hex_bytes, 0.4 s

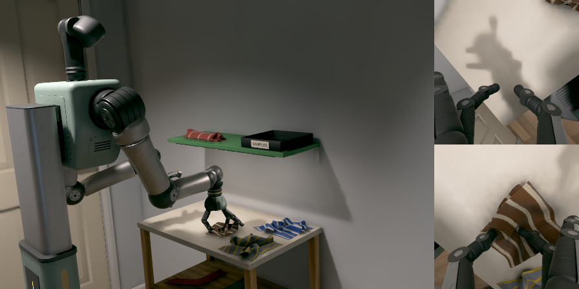R -43 682 1796, 0 100 0, 97 0 24, 38, tips 0 -27 144, 23 99 132, 0 28 146, -23 102 129. L -246 598 1949, 25 94 23, -9 26 -96, 25, tips 0 22 145, 23 -103 129, 0 -20 147, -23 -103 129. Base. Camera 701, -1 18 98, 100 6 0

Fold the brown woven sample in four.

8007BA80081B810800C9480083980B8008008008007D880C800800800800800800800800800CE5800800800800800800800800800800800800800800800
